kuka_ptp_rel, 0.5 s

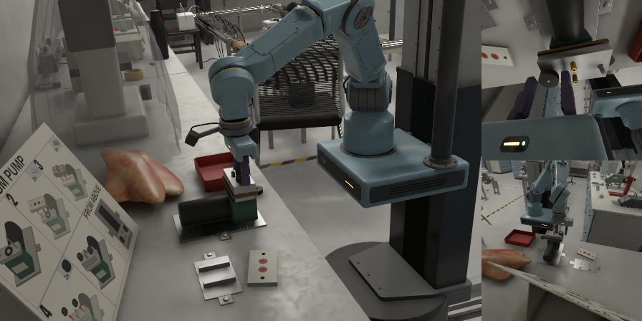R joints -56 43 -37 80 5 78 173, 537 335 122, -1 0 -100, 1 -100 0, 40. Torso joints 399. Camera 754 1292 570, -21 -89 -40, -96 26 -8

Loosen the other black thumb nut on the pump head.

PTP_REL {A1 -2.97, A2 1.89, A3 -5.82, A4 0.23, A5 4.32, A6 1.58, A7 -0.34}
SET_torso({t1 1.1})
